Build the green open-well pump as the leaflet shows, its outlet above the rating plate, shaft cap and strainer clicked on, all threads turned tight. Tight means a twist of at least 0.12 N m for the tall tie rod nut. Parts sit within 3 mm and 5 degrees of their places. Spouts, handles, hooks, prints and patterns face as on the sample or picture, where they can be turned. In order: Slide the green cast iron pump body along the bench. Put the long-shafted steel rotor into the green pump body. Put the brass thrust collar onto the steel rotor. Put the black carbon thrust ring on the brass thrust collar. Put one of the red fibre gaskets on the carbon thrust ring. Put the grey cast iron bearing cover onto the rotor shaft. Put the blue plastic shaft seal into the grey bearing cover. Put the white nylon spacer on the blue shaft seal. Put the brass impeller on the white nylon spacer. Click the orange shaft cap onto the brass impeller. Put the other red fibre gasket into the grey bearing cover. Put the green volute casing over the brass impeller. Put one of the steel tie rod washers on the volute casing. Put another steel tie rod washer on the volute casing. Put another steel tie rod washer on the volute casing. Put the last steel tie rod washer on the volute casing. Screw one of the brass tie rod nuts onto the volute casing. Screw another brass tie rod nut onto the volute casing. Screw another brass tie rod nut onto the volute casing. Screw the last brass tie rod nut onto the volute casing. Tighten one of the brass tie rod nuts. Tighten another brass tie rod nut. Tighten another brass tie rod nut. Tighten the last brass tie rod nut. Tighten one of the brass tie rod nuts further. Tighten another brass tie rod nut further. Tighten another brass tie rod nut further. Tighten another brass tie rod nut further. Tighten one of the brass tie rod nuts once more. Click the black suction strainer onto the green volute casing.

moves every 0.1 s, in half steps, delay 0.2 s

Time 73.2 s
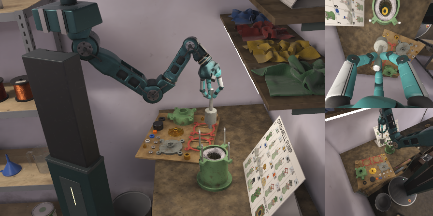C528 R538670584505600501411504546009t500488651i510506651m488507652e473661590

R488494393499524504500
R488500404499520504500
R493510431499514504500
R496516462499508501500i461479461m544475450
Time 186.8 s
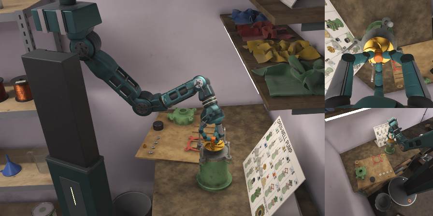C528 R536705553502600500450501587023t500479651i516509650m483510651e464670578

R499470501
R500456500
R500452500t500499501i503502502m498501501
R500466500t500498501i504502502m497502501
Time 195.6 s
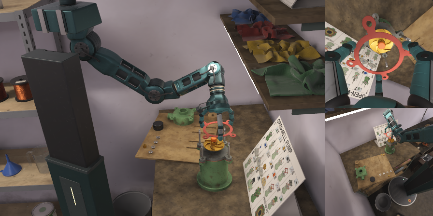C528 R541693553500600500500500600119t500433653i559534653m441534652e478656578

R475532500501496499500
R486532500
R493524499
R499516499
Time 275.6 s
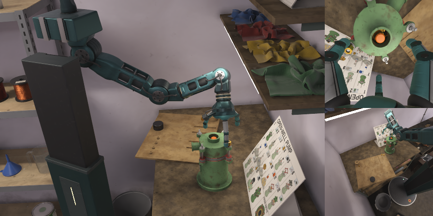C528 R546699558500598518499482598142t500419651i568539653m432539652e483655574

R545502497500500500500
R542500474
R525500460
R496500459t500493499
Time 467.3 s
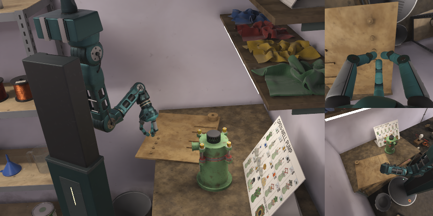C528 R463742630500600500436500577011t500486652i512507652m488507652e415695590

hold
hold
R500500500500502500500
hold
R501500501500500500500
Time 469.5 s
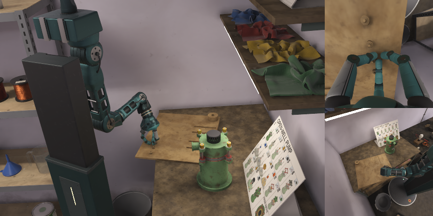C528 R464755630500600500436500577010t500487652i512507652m488507652e415695589

R565506505500496497500
R568506505t500498502m498501501
R562508503499496501500
R562510503500494497500t500501500i493496499m501500500
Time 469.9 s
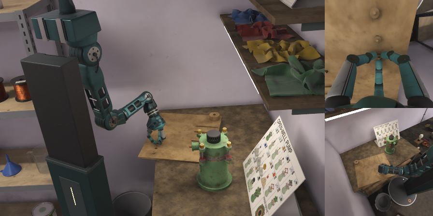C528 R473755631500600500434500575015t500485653i516509653m487507653e419695593

R564512504501494496500t500501499i485491497
R562512505501496496500i481489495
R565512505501496496500i479488494
R566512507500494494500i477487493
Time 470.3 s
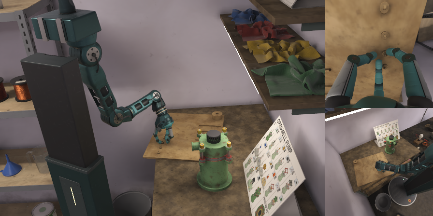C528 R483754631498600500432499573022t500486653i526515656m487507653e425693598

R564512510500494494500i478487492
R561510510i480488492
R564510510501496496500i481489492
R569510510501494496500i479488491
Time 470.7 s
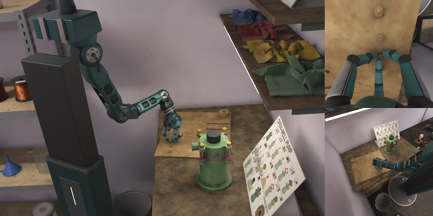C528 R494754632498600499429499570016t500486652i518510654m488507653e432691602

R568510511501494496500i480488491
R567508512501496496500i482490491
R562508511501496496500
R558508510501494496500i484491491
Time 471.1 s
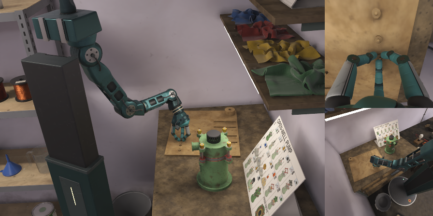C528 R505755634499600500427499568012t500486652i512507653m487507653e440688606

R557508511
R558508513500496497500
R562508514500494497500
R567508515i484491491
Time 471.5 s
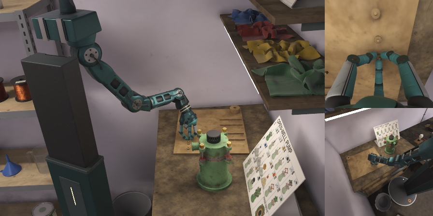C528 R515755635499600500424500566012t500486652i512507653m487507653e449683611

R562508514503496497500
R555508515503496497500
R535508510
Ri483490490
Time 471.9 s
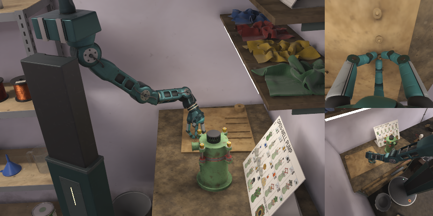C528 R525755638499600500422499563013t500486652i513508653m488507652e462672617

hold
Ri483490490
hold
R501506501t500494501i487493492m496502500
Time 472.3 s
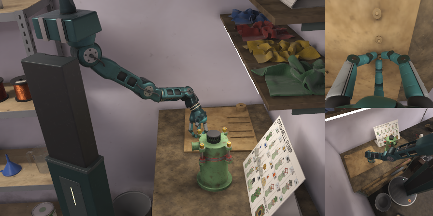C528 R527755638499600500422500562012t500486652i513507652m487507652e463670617

R486504494t500488500i493496493m491505499
R479496490t500488500i496497494m491505499
R484484493t500490500i502501498m493504500
R494468497t500497500i511507505m498501501
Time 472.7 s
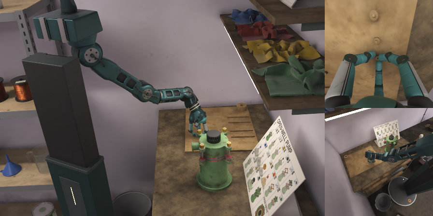C528 R525755637500600500422500562018t500476652i505503646m481511652e459675615

R497456500t500502500i513507507m501499501
R497454500t500504500i510506505
R500460500i506503503
R500472500
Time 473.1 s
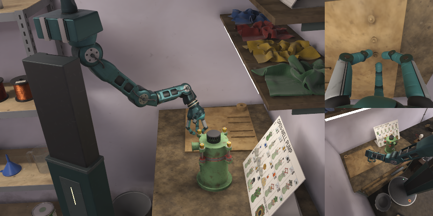C528 R524748637500600500422500562029t500474652i516509651m479512653e456678613

hold
R500496500
R500500500
hold
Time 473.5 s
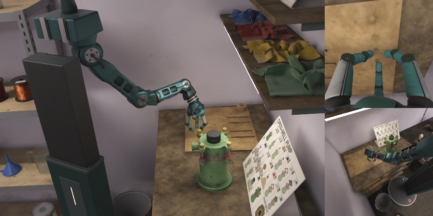C528 R524743637500600500422500562030t500476652i520511653m480512653e455678612

hold
hold
R500482500t500499500i502501500m499501500
R500460500t500493500i507504500m494504500
R500438500t500488500i511506500m489506500
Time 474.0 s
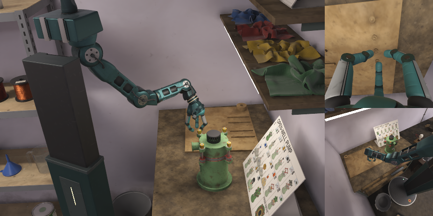C528 R524743637500600500422500562030t500476652i520512653m480512653e455678613

R499430499t500487500i511506500m489506500
R499436499t500492500
R500452500
R500476500
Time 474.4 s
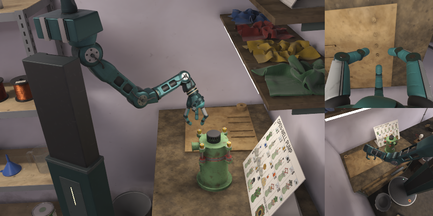C528 R524730637500600500422500562055t500463652i531518653m469518653e455679612

R500492500
hold
hold
hold
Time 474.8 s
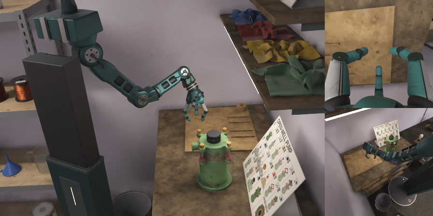C528 R524725637500600500422500562059t500462652i533519653m467519653e455678613

hold
hold
hold
hold
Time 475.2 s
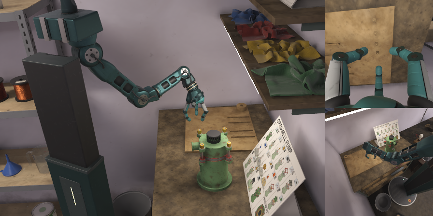C528 R524725637500600500422500562060t500462652i533519653m467519653e455678613

hold
hold
hold
hold
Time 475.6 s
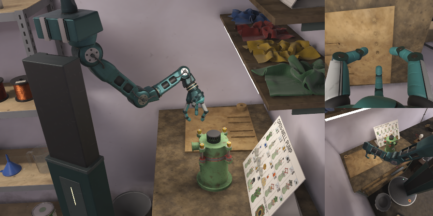C528 R524725637500600500422500562060t500462652i533519653m467519653e455678613

done
